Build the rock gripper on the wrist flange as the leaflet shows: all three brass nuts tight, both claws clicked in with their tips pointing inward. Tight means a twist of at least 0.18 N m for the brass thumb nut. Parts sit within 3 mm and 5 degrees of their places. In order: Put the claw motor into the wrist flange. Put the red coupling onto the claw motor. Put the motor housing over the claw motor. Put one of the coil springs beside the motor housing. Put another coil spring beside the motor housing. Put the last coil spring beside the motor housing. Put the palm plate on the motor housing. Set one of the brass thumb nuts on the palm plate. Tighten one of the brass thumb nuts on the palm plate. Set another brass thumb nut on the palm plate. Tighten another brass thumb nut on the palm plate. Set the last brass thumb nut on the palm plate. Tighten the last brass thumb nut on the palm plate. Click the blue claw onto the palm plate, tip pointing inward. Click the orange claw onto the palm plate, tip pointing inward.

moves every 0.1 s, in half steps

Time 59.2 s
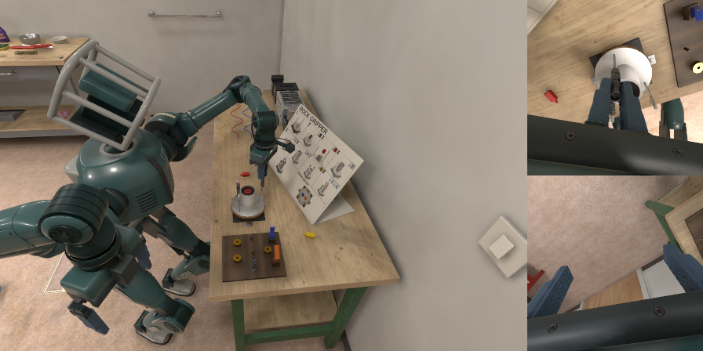C541 R442625308499600500529500596110e371592304 L504663433498600499452498412012e483616505

L500508500
L500508500
L500508500
L500508500500500502500
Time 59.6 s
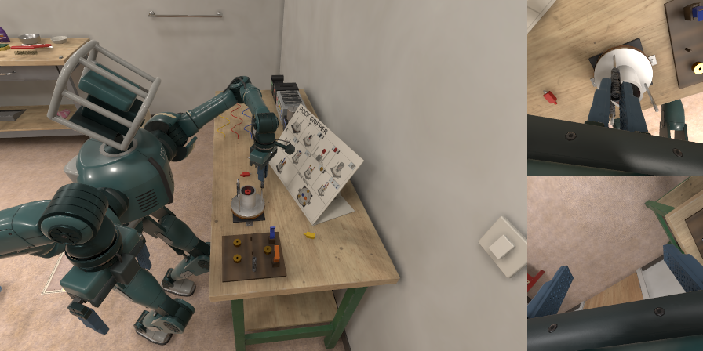C541 R442625308499600500529500596110e371592304 L504665433498600499452498412012e484617505

L500508500
L500508500
L500508500
L500508500
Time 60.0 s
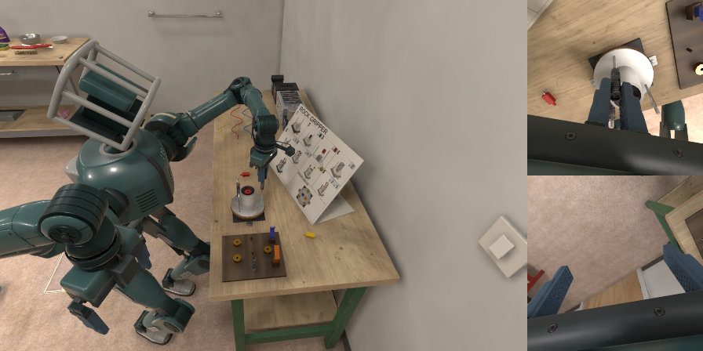C541 R442625308499600500529500596110e371592304 L504666433497600499452498412012e484617506

L500508500
L498508500
L498508500
L500508500
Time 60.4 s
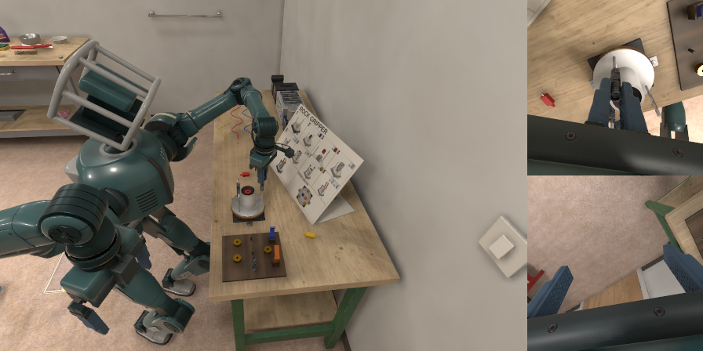C541 R442625308499600500529500596110e371592304 L504668433498600499452498412012e484618506

L500508500
L500508500
L500506500
L500506500
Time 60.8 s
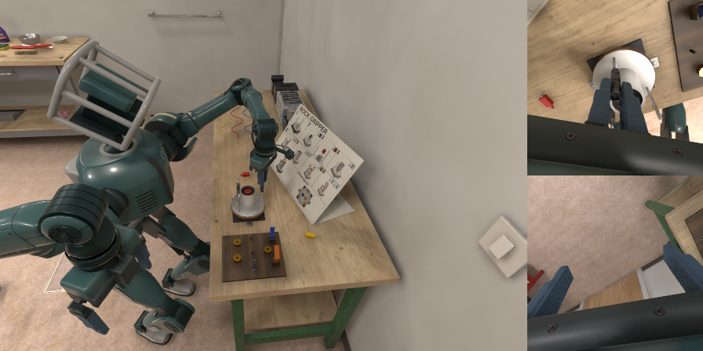C541 R442625308499600500529500596110e371592304 L504669433497600499452498412012e484619506

L500508500
L500508500
L500508500
L500508500
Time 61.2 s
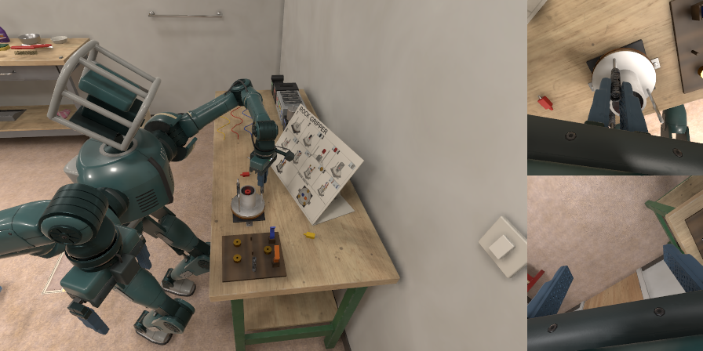C541 R442625308499600500529500596110e371592304 L504671433497600499452498412012e485619506

L500508500
L498508500
L498506500
L500508498
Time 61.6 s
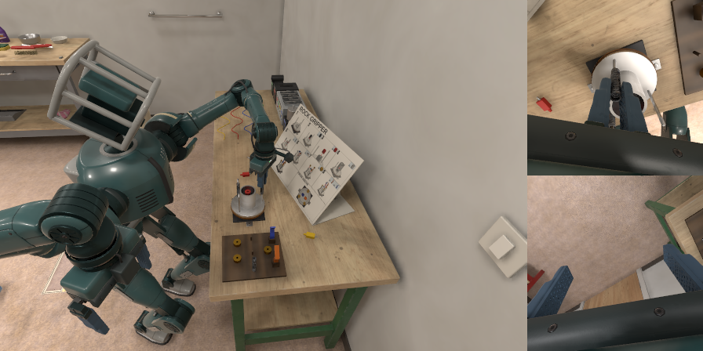C541 R442625308499600500529500596110e371592304 L504673433498600499452498412012e485620506

L500508498
L500508500
L498508500
L500508500
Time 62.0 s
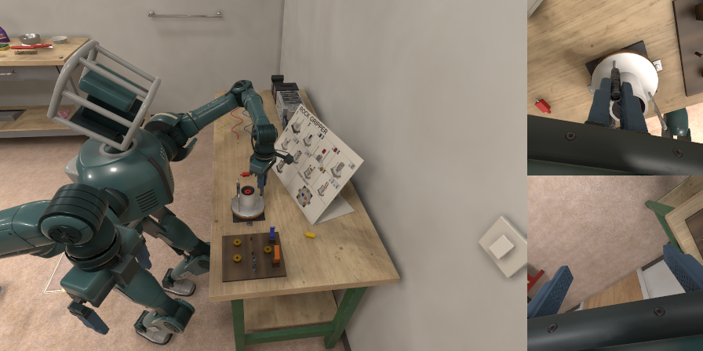C541 R442625308499600500529500596110e371592304 L504674433498600499452498412012e485621506

L500506500
L500506500
L500508500
L500508500
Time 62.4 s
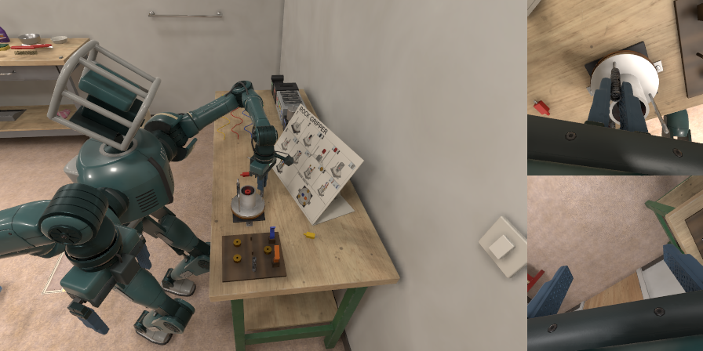C541 R442625308499600500529500596110e371592304 L504676433497600499452498412012e485621506

L500508500
L500508500
L500508500
L500508500
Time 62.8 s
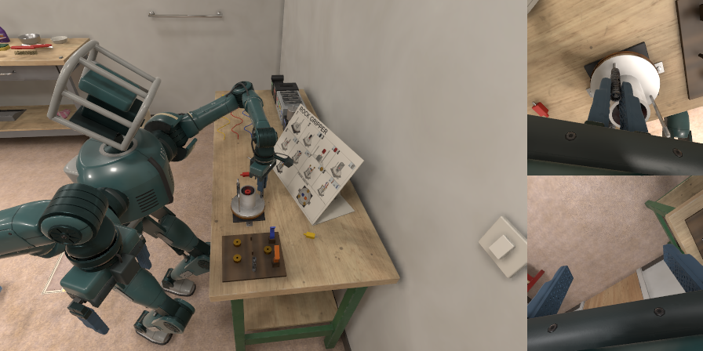C541 R442625308499600500529500596110e371592304 L504677433498600499452498412012e485622506

L500508500
L500508500
L500506500
L500506500
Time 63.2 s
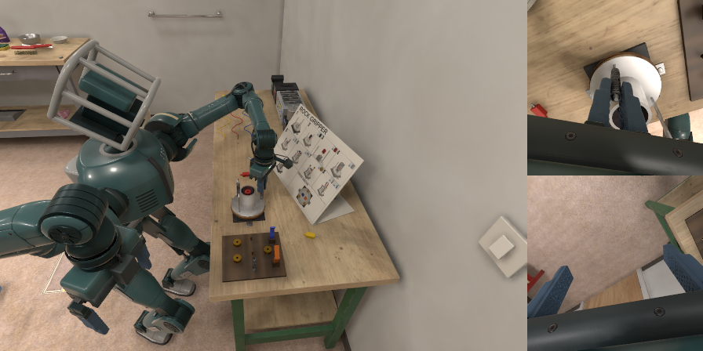C541 R442625308499600500529500596110e371592304 L504679433498600499452498412012e486623506

L500506500
L498508500
L498508498
L500508500
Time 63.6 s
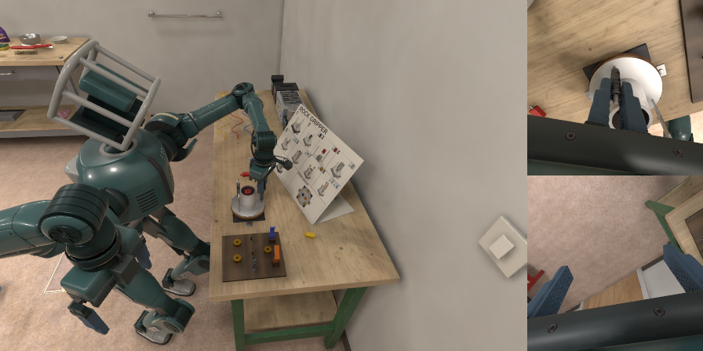C541 R442625308499600500529500596110e371592304 L504680433498600499452498412012e486623506

L500506500500500500500
hold
hold
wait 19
L500506498502500498500
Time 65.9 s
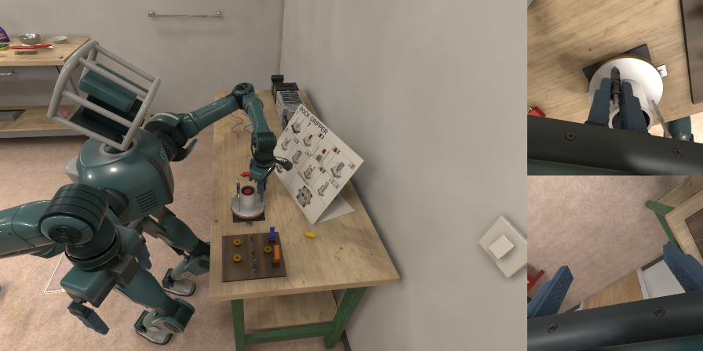C541 R442625308499600500529500596110e371592304 L504681433498600499452498412012e486623506

L498512498504500498500
L498516498504500498500
L500514500502500500510
L500508500500500500500
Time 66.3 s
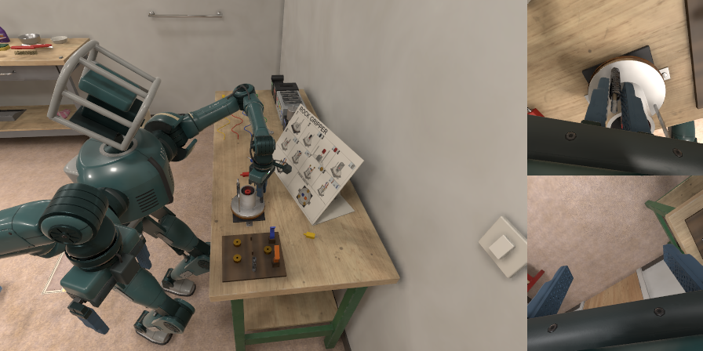C541 R442625308499600500529500596110e371592304 L503684433499600501452501412021e487624505

hold
L500500500
hold
hold
L500478500
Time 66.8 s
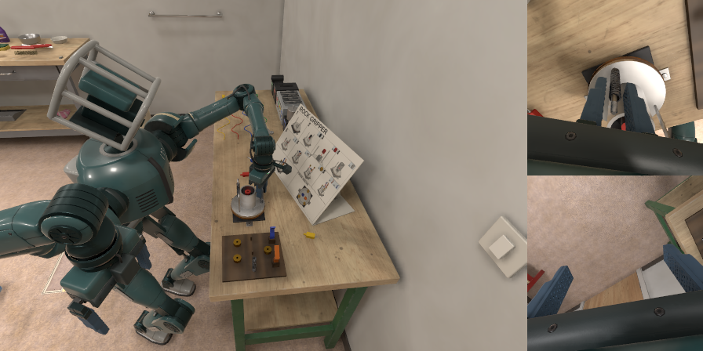C541 R442625308499600500529500596110e371592304 L503684433499600501452501412022e487624505

L500452498
L499424492500504500500
L497412482500510500500
L495422454500524500500
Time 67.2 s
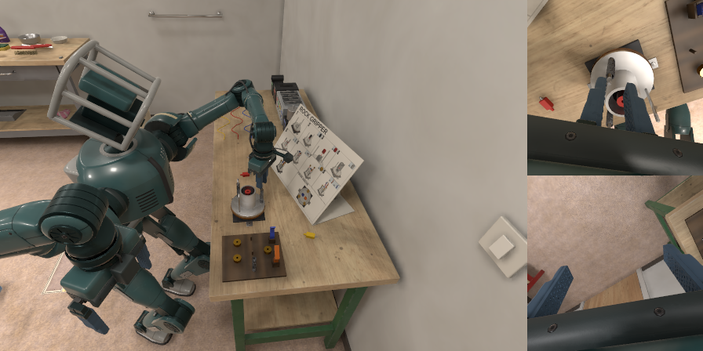C541 R442625308499600500529500596110e371592304 L503668430500600501448501415022e486619503

L494448423500538500508e519466427
L493484401500550500500e527478410
L492510397500554500500e527494406
L492526397500554500500e525506404
